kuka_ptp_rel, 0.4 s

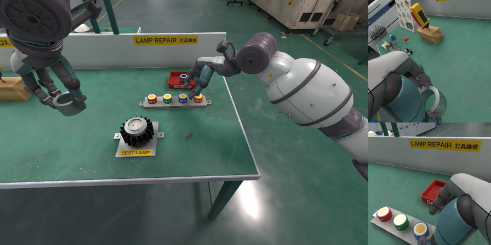R joints 82 46 -40 116 -117 66 -123, 740 -80 67, -8 58 -81, 99 13 -1, 31, tips 21 23 153, 22 93 154, 9 54 93. L joints 159 52 -112 131 84 -109 139, 596 256 161, 1 0 -100, -38 -92 0, 49, tips 22 -23 153, 30 -93 154, 5 -91 155. Torso joints 275. Camera 257 -8 422, 66 -7 -75, -10 -99 0

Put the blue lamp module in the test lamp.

R: PTP_REL {A1 -1.26, A2 -1.36, A3 -1.44, A4 0.11, A5 -2.92, A6 -1.07, A7 1.04}
R: GRIP(24.6)
R: SET_thumb({thumb_x -0.2, thumb_y 5.9, thumb_z 0.0})
R: SET_index({index_x 1.4, index_y -3.8, index_z 0.0})
L: GRIP(33.7)
